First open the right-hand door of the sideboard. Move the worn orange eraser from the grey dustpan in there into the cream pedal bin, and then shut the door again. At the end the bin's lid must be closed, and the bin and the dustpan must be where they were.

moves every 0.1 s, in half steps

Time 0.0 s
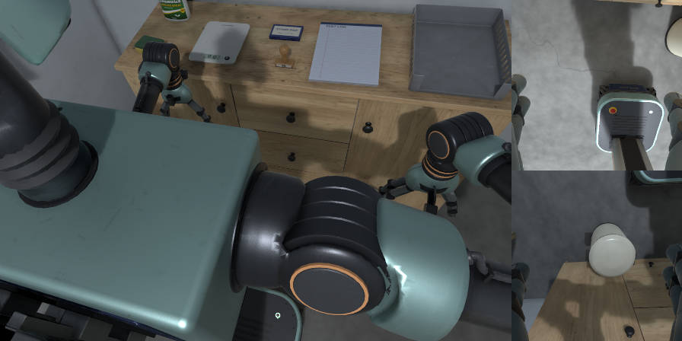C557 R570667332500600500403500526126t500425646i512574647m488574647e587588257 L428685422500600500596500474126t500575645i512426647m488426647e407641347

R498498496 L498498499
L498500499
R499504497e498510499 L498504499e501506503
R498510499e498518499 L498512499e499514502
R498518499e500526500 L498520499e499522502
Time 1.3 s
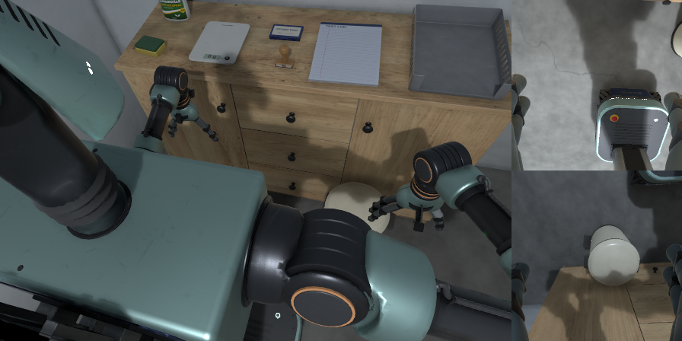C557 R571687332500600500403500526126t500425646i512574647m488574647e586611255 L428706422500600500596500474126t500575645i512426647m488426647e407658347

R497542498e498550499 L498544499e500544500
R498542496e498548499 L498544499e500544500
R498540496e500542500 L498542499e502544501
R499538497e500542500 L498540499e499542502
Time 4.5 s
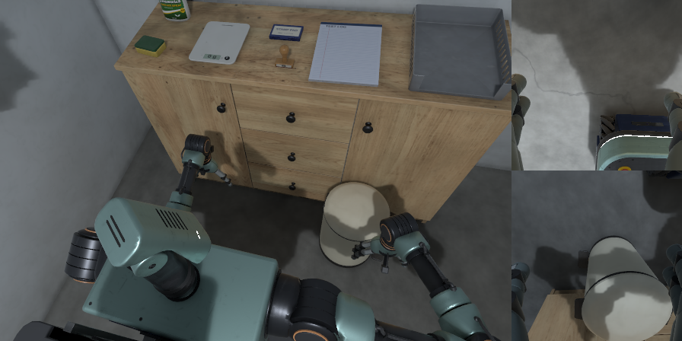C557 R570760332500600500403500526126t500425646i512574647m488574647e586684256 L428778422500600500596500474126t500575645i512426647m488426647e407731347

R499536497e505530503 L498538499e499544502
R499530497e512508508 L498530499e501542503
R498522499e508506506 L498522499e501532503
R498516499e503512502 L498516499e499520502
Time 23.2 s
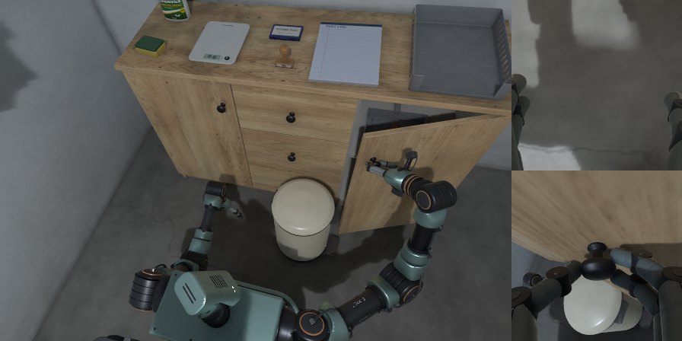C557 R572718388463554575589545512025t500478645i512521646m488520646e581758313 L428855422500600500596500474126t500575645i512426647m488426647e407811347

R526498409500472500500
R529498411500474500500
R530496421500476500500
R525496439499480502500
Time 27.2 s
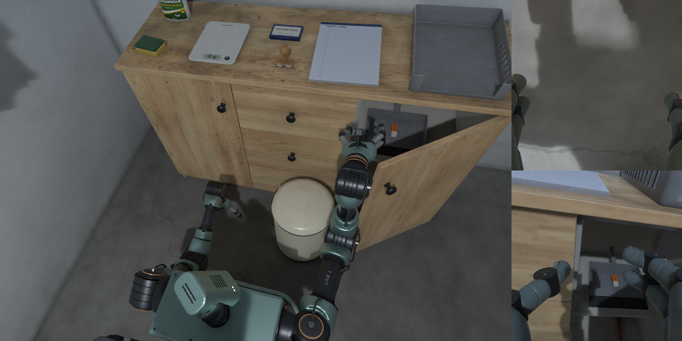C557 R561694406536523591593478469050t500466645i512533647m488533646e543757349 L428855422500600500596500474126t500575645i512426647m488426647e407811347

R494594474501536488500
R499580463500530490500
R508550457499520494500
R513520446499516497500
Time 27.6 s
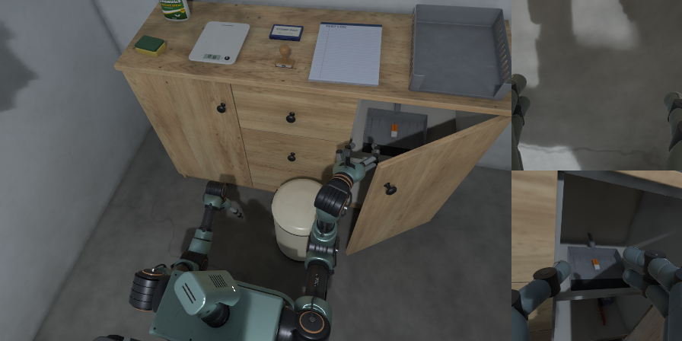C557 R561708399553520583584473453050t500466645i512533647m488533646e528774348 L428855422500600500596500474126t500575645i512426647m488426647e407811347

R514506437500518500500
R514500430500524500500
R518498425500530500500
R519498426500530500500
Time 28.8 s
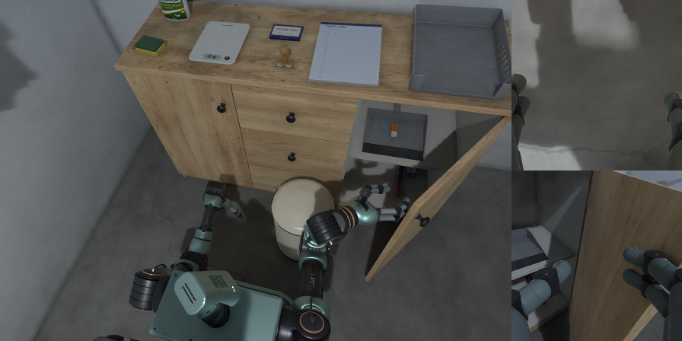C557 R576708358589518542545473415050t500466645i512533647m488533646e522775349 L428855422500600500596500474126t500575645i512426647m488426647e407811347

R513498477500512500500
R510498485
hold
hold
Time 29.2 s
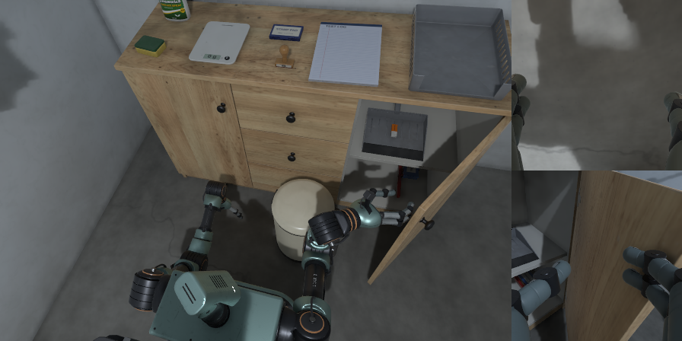C557 R578708355590519538542473413050t500466645i512533647m488533646e525775348 L428855422500600500596500474126t500575645i512426647m488426647e407811347

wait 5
R500500500
hold
hold
R499498497
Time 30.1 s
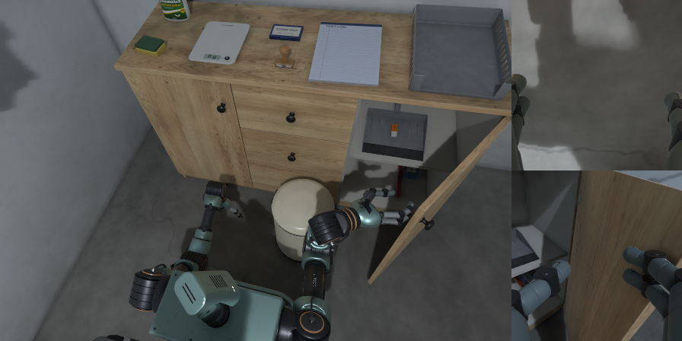C557 R578708355590519538542473413050t500466645i512533647m488533646e525775348 L428855422500600500596500474126t500575645i512426647m488426647e407811347

R490500508
R474502528
R466520547503498507500t500496500i500504500m500503500
R473548554510492517500
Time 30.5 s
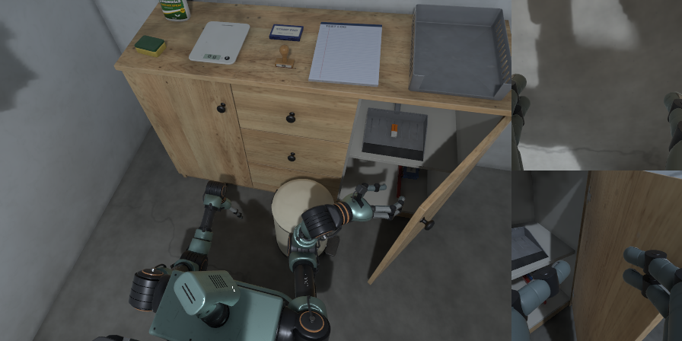C557 R573711362589521540544476413053t500465645i512534647m488534646e512776349 L428855422500600500596500474126t500575645i512426647m488426647e407811347

R484572552515488525500t500494500i500506500m500506500
R488586553517486529500
R489586548517484529500t500496500i500504500m500504500
R490592546518484530500t500498500
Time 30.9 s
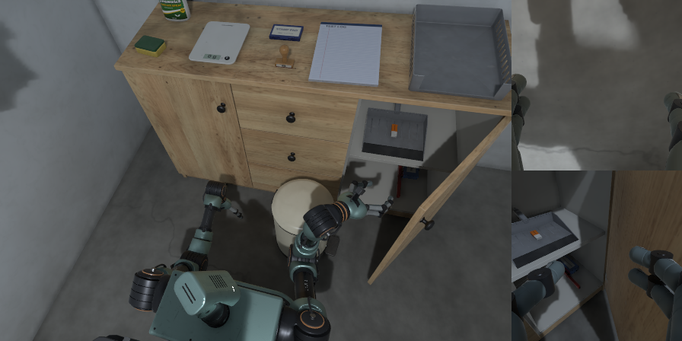C557 R570729373580532551555496417062t500459645i512539647m488539646e512787342 L428855422500600500596500474126t500575645i512426647m488426647e407811347

R488592543518484530500
R486592541517482529500
R486594541517482529500
R486592541517482529500
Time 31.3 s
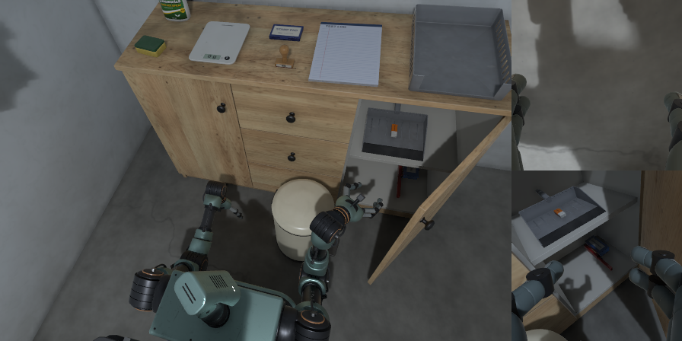C557 R568749382566539564563518424064t500459645i512540647m488539646e521801329 L428855422500600500596500474126t500575645i512426647m488426647e407811347

R486590539517482529500
R485586533518482530500
R482584526518482530500
R479574517517482529500
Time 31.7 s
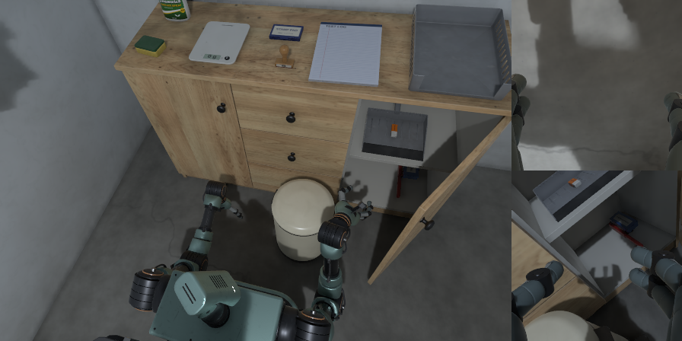C557 R564767389549543576565540436064t500459645i512540647m488539646e533811310 L428855422500600500596500474126t500575645i512426647m488426647e407811347

R476570510518480527500
R477566506520480528500
R476564503520480528500
R474566502518480530500
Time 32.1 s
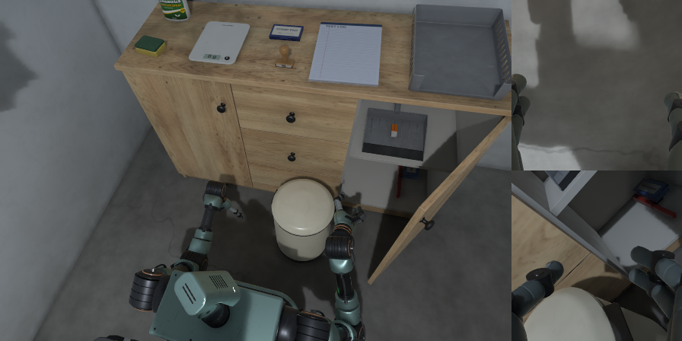C557 R559782391530540587563560451064t500459645i512540647m488540646e547813285 L428855422500600500596500474126t500575645i512426647m488426647e407811347

R474564502518482527500
R476562503516482526500
R479552503514484522500
R484540501512488518500
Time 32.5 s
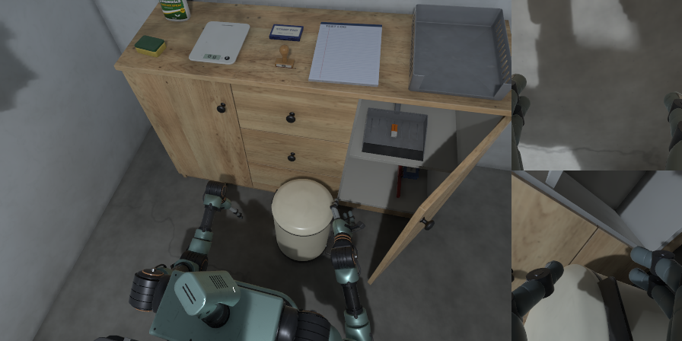C557 R553794392513534593556575465064t500459645i512540647m488540646e553809268 L428855422500600500596500474126t500575645i512426647m488426647e407811347

R490526500509492511500
hold
hold
hold
hold
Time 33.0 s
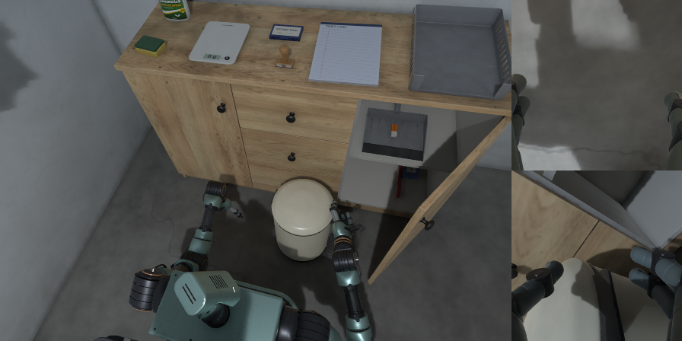C557 R553796392510532594554578468064t500459645i512540647m488540646e553808264 L428855422500600500596500474126t500575645i512426647m488426647e407811347

R493494500
R487492501
R482490502
R481490504
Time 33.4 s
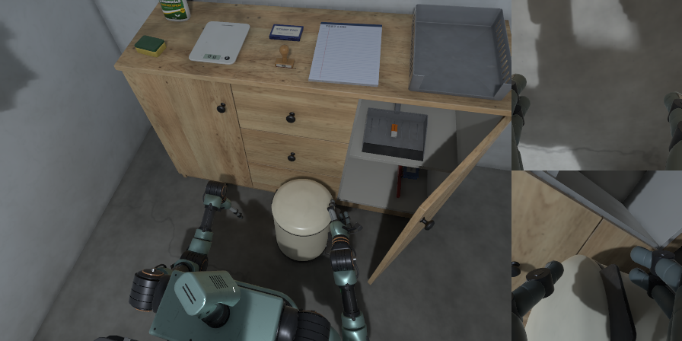C557 R550795392510532594554578468064t500459645i512540647m488540646e550811265 L428855422500600500596500474126t500575645i512426647m488426647e407811347

R483492503
R487492501
R493486500
R497478501
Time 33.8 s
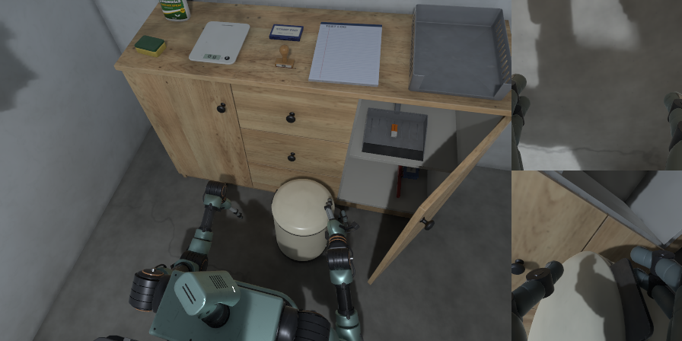C557 R548793393510531594554578468064t500459645i512540647m488540646e545814268 L428855422500600500596500474126t500575645i512426647m488426647e407811347

R498464499499496502500
R498448499498494503500
R497440501498492503500
R496436502498490503500
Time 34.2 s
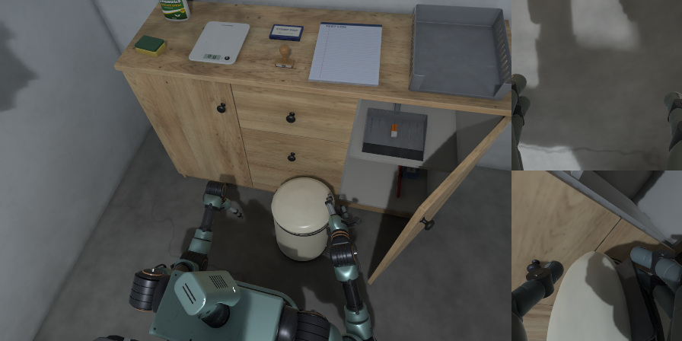C557 R547783393505533594554578469065t500459645i512540647m488541646e554809272 L428855422500600500596500474126t500575645i512426647m488426647e407811347

R491424503498488503500
R484410506498486506500
R476404510498486506500m500498501
R470406511497484505500
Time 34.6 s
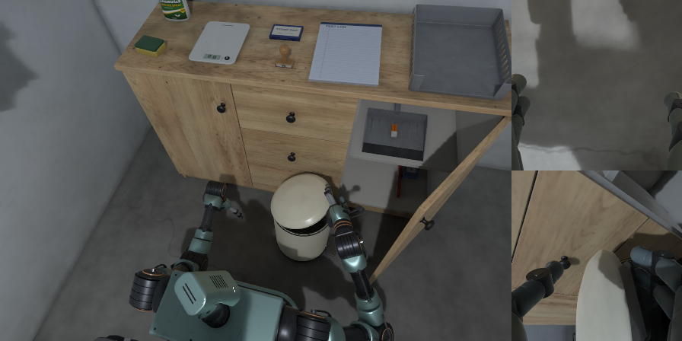C557 R544766394495535594554580473065t500459645i512540647m488542647e565801283 L428855422500600500596500474126t500575645i512426647m488426647e407811347

R461406514497484505500
R456410518498484506500m500496500
R449414521498484506500
R445418523497484505500m500495499
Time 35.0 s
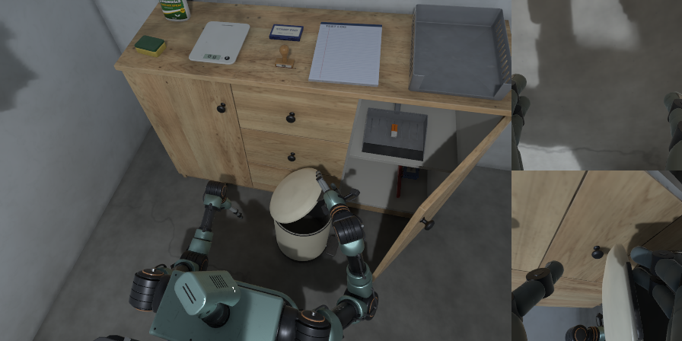C557 R534748398483536592553582478065t500459645i512540647m488542647e558798308 L428855422500600500596500474126t500575645i512426647m488426647e408811347

R440424524497486505500
R434428525498486506500
R430436527498486506500m500496500
R426442530497484505500
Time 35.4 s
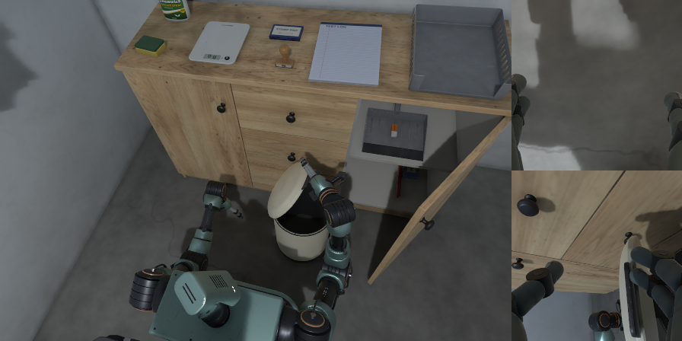C557 R521735404472537589552583481064t500459645i512540647m488540647e540792332 L428855422500600500596500474126t500575645i512426647m488426647e407811347

R421448533497484505500
R420456532497486505500
R425466531498488506500
R433474527498488506500
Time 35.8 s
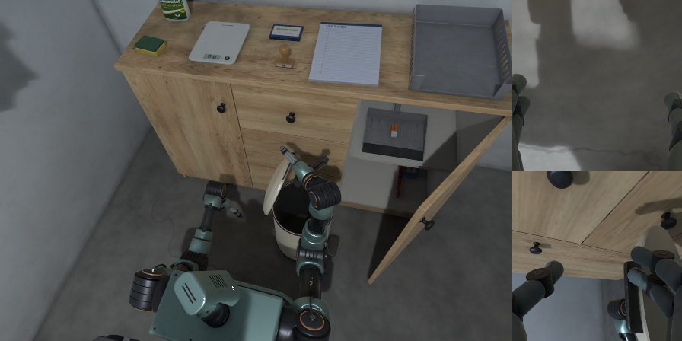C557 R505727411462538584550585485063t500459645i512540647m488538647e519782345 L428855422500600500596500474126t500575645i512426647m488426647e407811347

R443482524499490504500m500499499
R452486518499492502500
R461488514499494502500m500500499
R473492511499496502500m500501500
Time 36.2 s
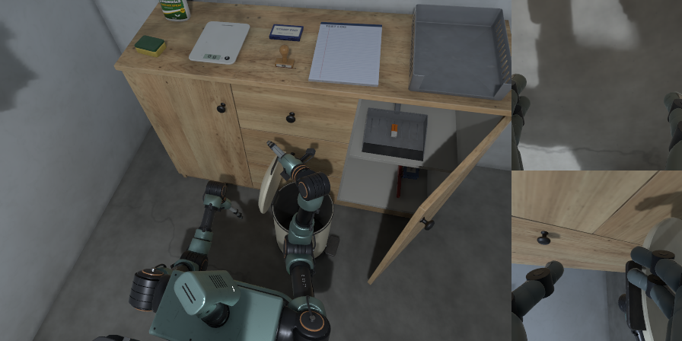C557 R495724415457538582550586487063t500459645i512540647m488538646e509778348 L428855422500600500596500474126t500575645i512426647m488426647e407811347

R487496505m500502500
Rm500502501
hold
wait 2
R526492491t500503500i500497500m500497500
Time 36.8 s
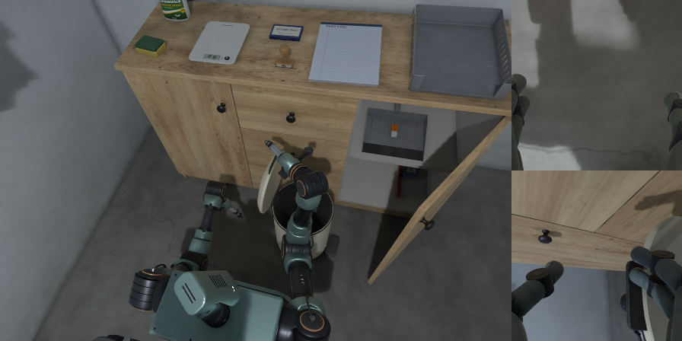C557 R494724415456538581550586487064t500459645i512540647m488540647e507778348 L428855422500600500596500474126t500575645i512426647m488426647e407811347

R556488485501500496500t500505500i500496500m500496500
R584500494502502482500t500503500i500497500m500497500
R598516509503504471500t500505500i500495500m500495500
R602528517504506466500t500505500i500495500m500495500
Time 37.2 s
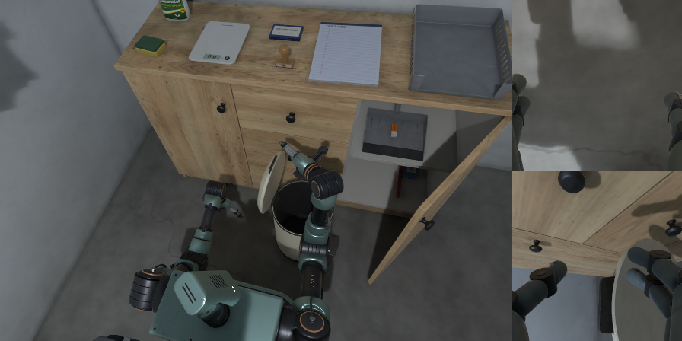C557 R509725415462542582558580487057t500463645i512537647m488537647e524777347 L428855422500600500596500474126t500575645i512426647m488426647e407811347

R608530519506506463500i500495500m500495500
R607530517504506462500t500505500i500495500m500495500
R608530519503506463500t500505500i500495500m500495500
R604530518504506466500t500502500i500498500m500498500
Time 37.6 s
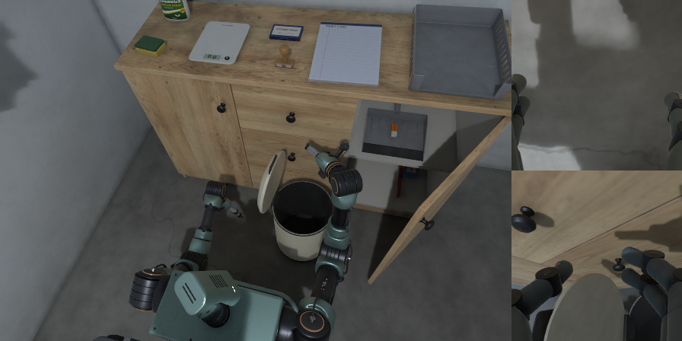C557 R532732418477548585577563486045t500469645i512531647m488531647e540778342 L428855422500600500596500474126t500575645i512426647m488426647e407811347

R607532517504506466500t500507499i500494499m500494499
R604530515503508468500t500502500i500497500m500497500
R609530514501508467500t500506499i500495499m500495499
R605530516501506470500t500499500i500500501m500500501
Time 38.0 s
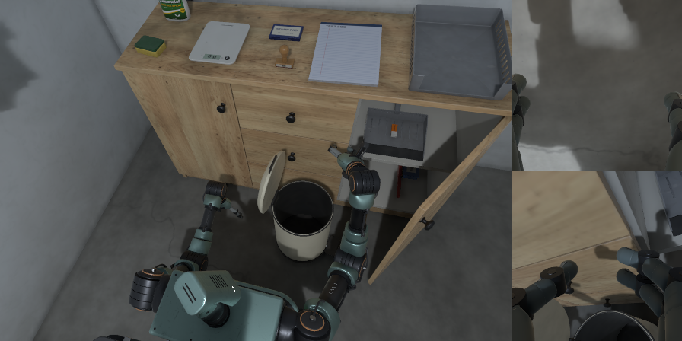C557 R555739422492550586589543483036t500473645i512526646m488526647e552779335 L428855422500600500596500474126t500575645i512426647m488426647e407811347

R603530520501506470500i500501500m500501500
R599532529500508468500t500497501
R594532540499510466500
R586532554500512464500
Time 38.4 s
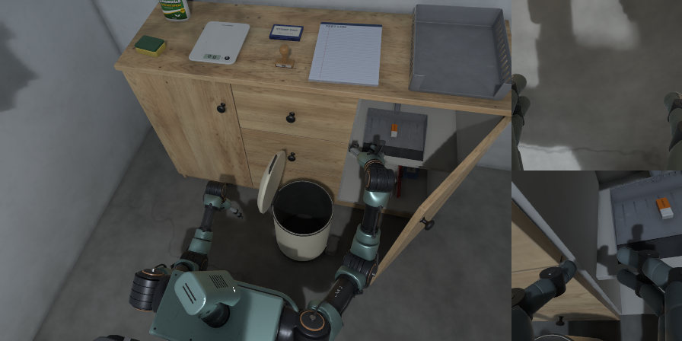C557 R576745428507551586595523479038t500472645i512527646m488527647e557778331 L428855422500600500596500474126t500575645i512426647m488426647e407811347

R581532565502514462500
R580532571500514461500
R578530570500512461500
R575530568500512461500
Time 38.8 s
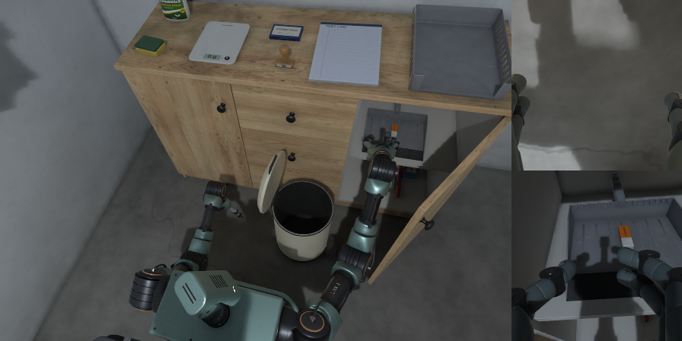C557 R594753442527547584596497471039t500471646i512527646m488527647e554775336 L428855422500600500596500474126t500575645i512426647m488426647e407811347

R570528565500512464500
R556522553501510470500
R538514536502508479500
R520506521502504489500
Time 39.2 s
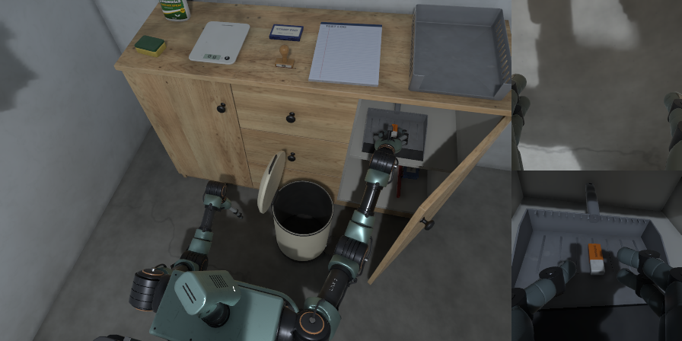C557 R607758452542540582591477465039t500471646i512527646m488527647e551770340 L428855422500600500596500474126t500575645i512426647m488426647e407811347

hold
R497496501501500498500
hold
R499500502t500501500
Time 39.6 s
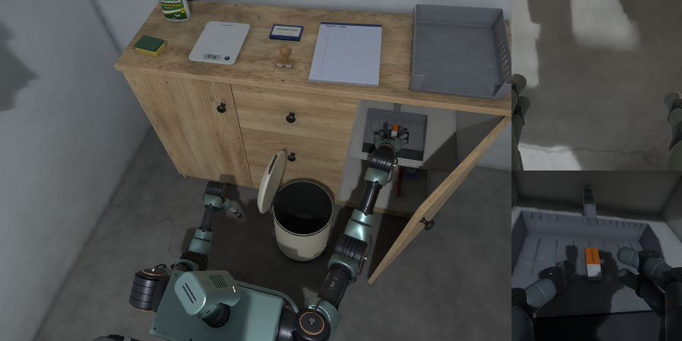C557 R607758453543539582590476464039t500471646i512527646m488527647e551769341 L428855422500600500596500474126t500575645i512426647m488426647e407811347

R506508509t500504499i500498500m500497500
R511520520501500498500t500502500m500498500
R516530530501500496500t500503499m500497499
R518536534501500496500t500499500m500501500
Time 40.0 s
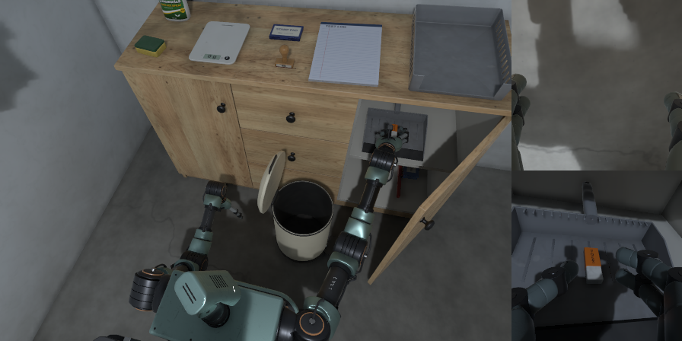C557 R610762457543538582590475464035t500474645i512526646m488525646e550766342 L428855422500600500596500474126t500575645i512426647m488426647e407811347

R516536530m500501500
R510532521501500498500
R505526511
R504522505
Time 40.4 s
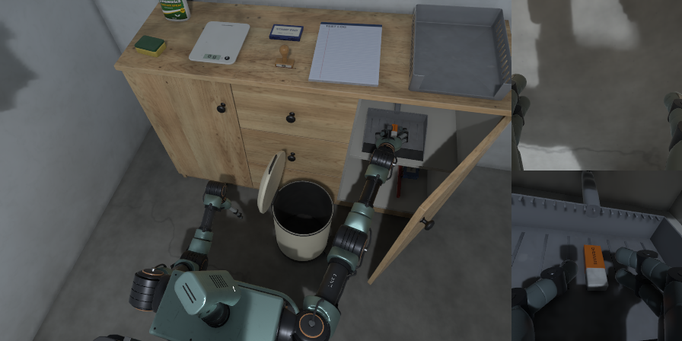C557 R612769462544537582589474464036t500473645i512525646m488526646e550759345 L428855422500600500596500474126t500575645i512426647m488426647e407811347

R502516504
R501510503
hold
hold
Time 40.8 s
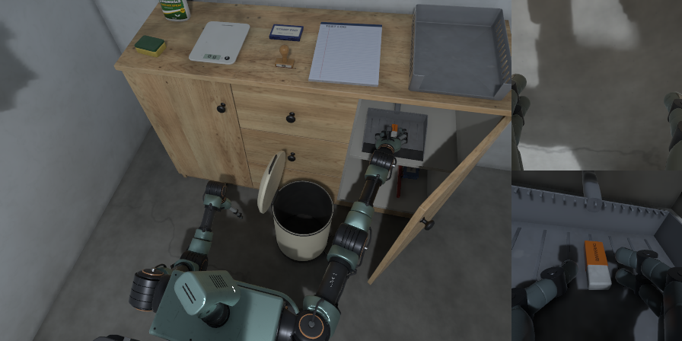C557 R613772463544536582589474464035t500473645i512525646m488526646e550757345 L428855422500600500596500474126t500575645i512426647m488426647e407811347

hold
Rt500504500i500496500m500496500
hold
Ri500496500m500495500
Rt500504500i500496500m500496500
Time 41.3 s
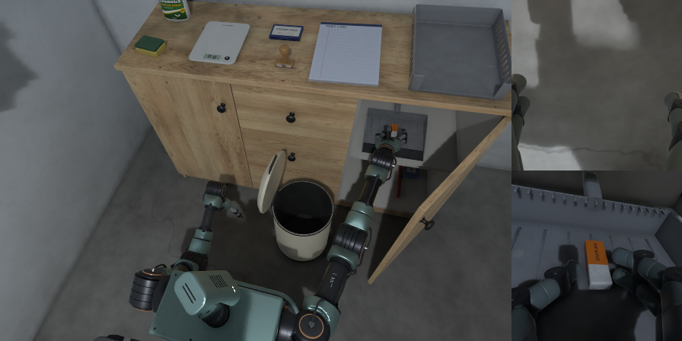C557 R613772463544537582590474464028t500477645i512522646m488522646e550757345 L428855422500600500596500474126t500575645i512426647m488426647e407811347

Ri500496500m500496500
Rt500503500i500496500m500496500
Rt500503500i500496500m500496500
Rt500503501i500496500m500496500
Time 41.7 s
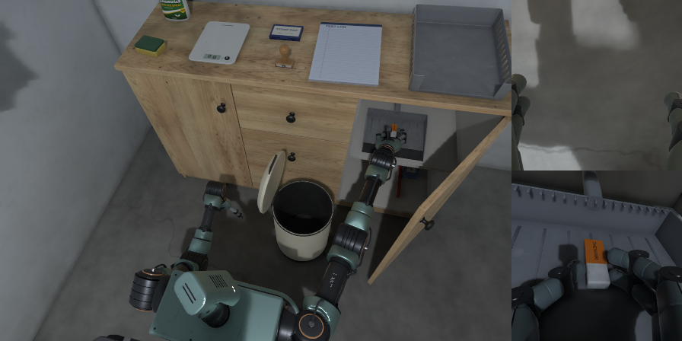C557 R613772463544537582590474464020t500481645i512518646m488518646e550757345 L428855422500600500596500474126t500575645i512426647m488426647e407811347

Rt500503501i500496500m500495500
Rt500498500i500496500m500499500
Rt500498500i500496500m500501500
Ri500496501m500501500
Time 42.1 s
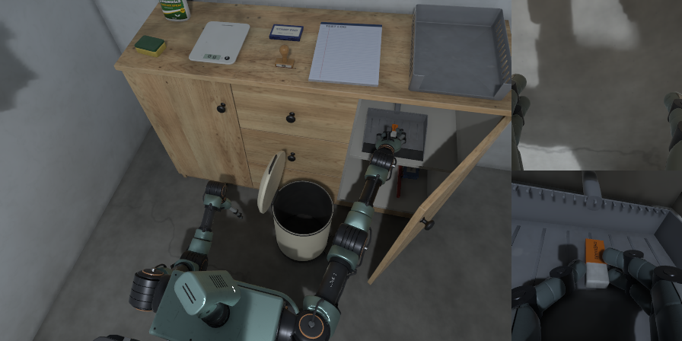C557 R613772463544537582589474464017t500481645i512513646m488517647e550757345 L428855422500600500596500474126t500575645i512426647m488426647e407811347

Rt500508498i500497499m500494498
Rt500514495i500493496m500489496
Rt500518493i500490495m500485495
Rm500484494
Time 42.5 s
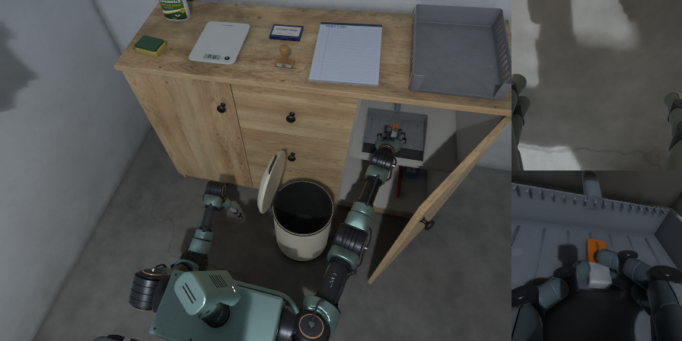C557 R613772463544537582589474464009t500486644i512506644m488518647e550757345 L428855422500600500596500474126t500575645i512426647m488426647e407811347

Rm500483494
Rt500513495m500481493
hold
hold
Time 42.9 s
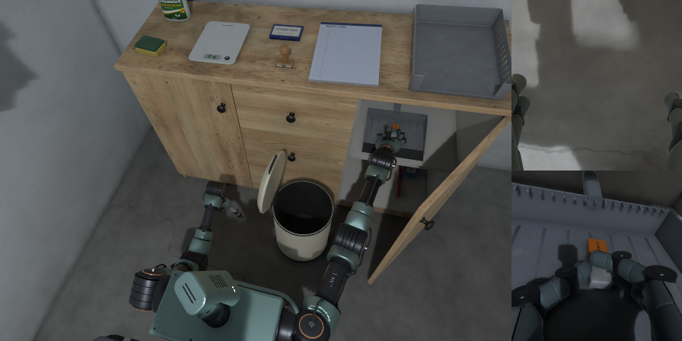C557 R613772463544537582589473464006t500487644i512502642m488518647e550757345 L428855422500600500596500474126t500575645i512426647m488426647e407811347

R498490496
R496480492500498500500
R492464483t500510496i500502501m500483494
R490456476t500505498i500505502m500487496
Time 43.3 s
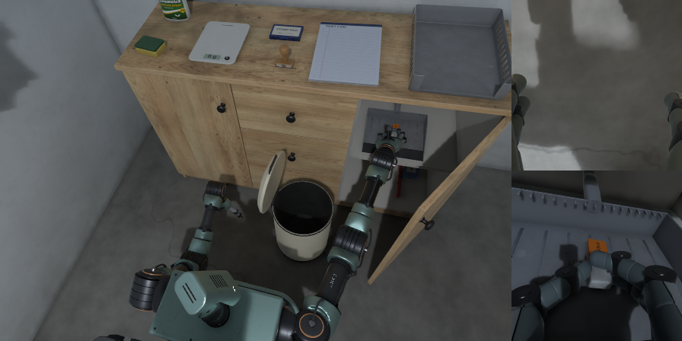C557 R612769462543537582590473465006t500487644i512502642m488518647e550761344 L428855422500600500596500474126t500575645i512426647m488426647e407811347

R486458474t500503499i500506503m500488497
R487468479i500505502
R492482487t500505498m500489497
hold
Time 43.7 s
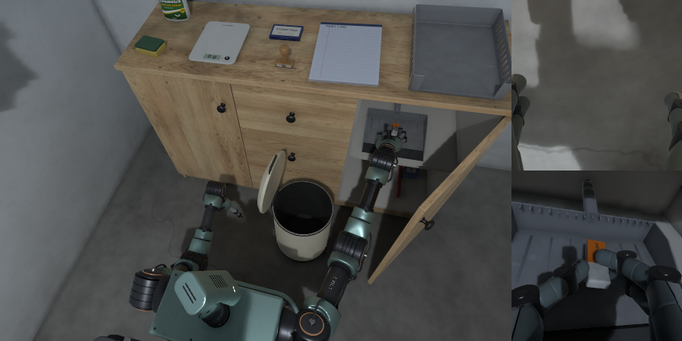C557 R610763458543537582590473465011t500484645i512507645m488517647e550766342 L428855422500600500596500474126t500575645i512426647m488426647e407811347

hold
R500496500
hold
R495496497
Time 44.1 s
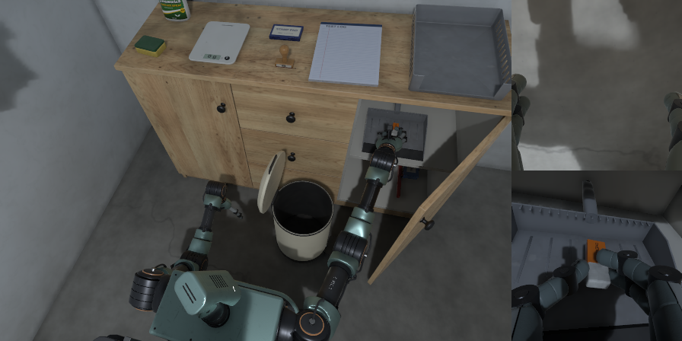C557 R610763458543537582590473465011t500484645i512508645m488517647e550766342 L428855422500600500596500474126t500575645i512426647m488426647e407811347

R480498479499492494500
R464502461496484488500
R447506442494476481500t500508497i500499499
R434504433493470478500t500509496i500498499m500489496
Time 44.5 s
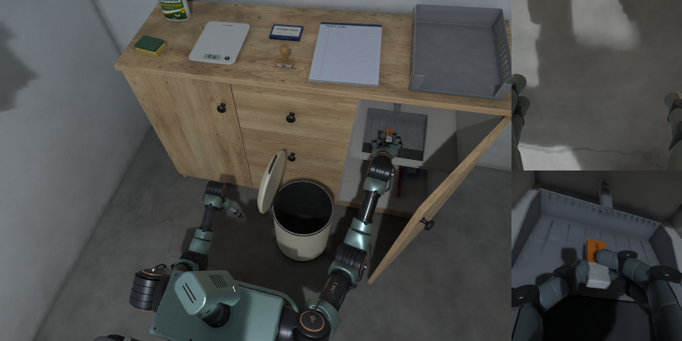C557 R602764449537536586590464477011t500484645i512507644m488517647e551777336 L428855422500600500596500474126t500575645i512426647m488426647e407811347

R426506428491468477500t500511496i500497499m500487495
R425506425491468477500t500512495i500496499m500486495
R425506425491468477500t500513494i500496498m500484493
R427506426491466477500t500515494i500496498m500483493
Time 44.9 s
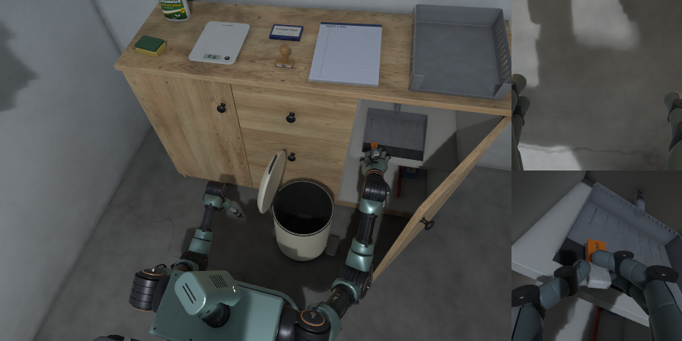C557 R586766434523536590586449499008t500486645i512503643m488517647e554791323 L428855422500600500596500474126t500575645i512426647m488426647e407811347

R428506429490466476500t500514494
R428508429490466476500t500514494i500498499m500481493
R424514434491466477500
R421522441493466478500
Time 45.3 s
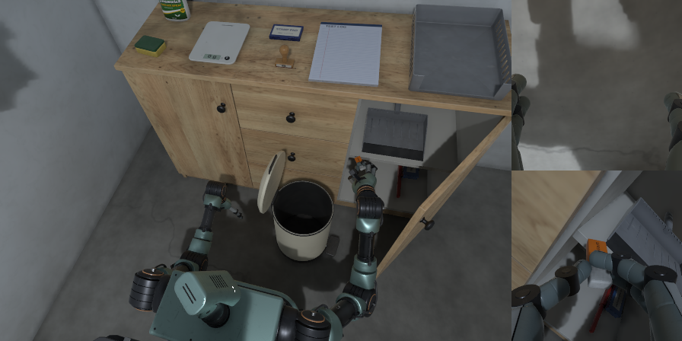C557 R571768421508539592574436521006t500487644i512501642m488518647e557798310 L428855422500600500596500474126t500575645i512426647m488426647e407811347

R415532454493466478500
R410542465493466478500
R404548473495466479500
R402552477495468479500t500510496i500501501m500482493
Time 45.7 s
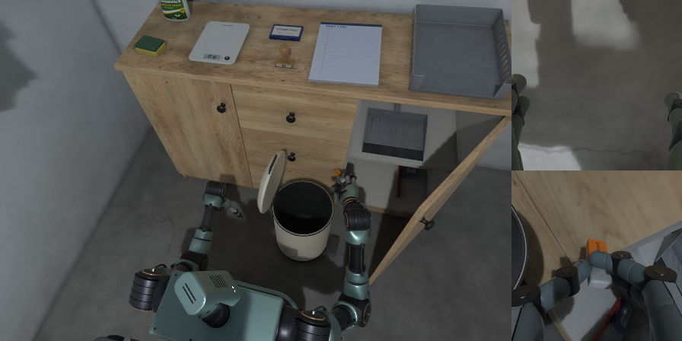C557 R551778414493543590556427539006t500487644i512501642m488518647e553804303 L428855422500600500596500474126t500575645i512426647m488426647e407811347

R401552478496468478500t500509497i500503502m500483494
R407552480496468478500t500504499i500506503m500487496
R420558482490470483500
R431568484485474490500m500488496
